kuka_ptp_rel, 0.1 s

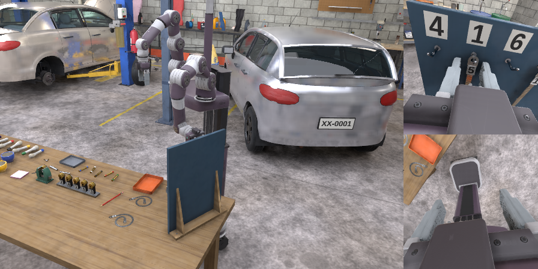R joints -16 6 -6 129 0 51 16, 333 -109 588, 0 0 -100, 0 -100 0, 94. L joints 29 43 51 94 72 -87 8, 239 533 411, -21 97 -10, 98 21 0, 34. Torso joints 995. Base. Camera 1002 1771 1135, -46 -78 -42, -87 49 3

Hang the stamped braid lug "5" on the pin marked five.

L: PTP_REL {A1 0.07, A2 -0.01, A3 -0.01, A4 0.01, A5 -0.07, A6 -0.01, A7 -0.04}
L: GRIP(0.3)
